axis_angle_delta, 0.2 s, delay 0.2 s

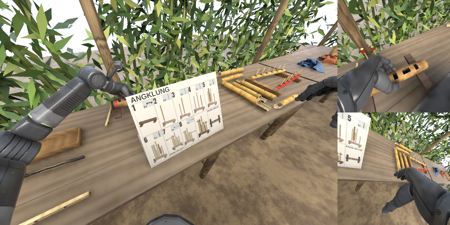R 453 -426 254, 0 0 -100, 100 0 0, 96, tips 15 -12 123, 21 106 124, 4 106 125, -13 107 122, -28 104 102. L 649 217 128, 1 -57 -82, -94 -29 19, 35, tips 15 -21 124, 21 -71 126, 4 -70 125, -12 -67 121, -28 -67 110. Base. Camera 169 3 485, 73 5 -68, 6 -100 -1

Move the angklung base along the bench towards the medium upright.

right position: -0.1 0.1 0.0
left position: 0.0 0.1 0.1; rotation: -0.69 -0.71 0.15 0.1; gripper: 1.9; thumb: 0.1 -2.8 -0.8; index: 0.0 1.5 -0.4; middle: 0.0 0.9 -0.3; ring: 0.1 0.5 -0.2; little: 0.0 0.0 0.0
base: -5.8 6.8 2.2
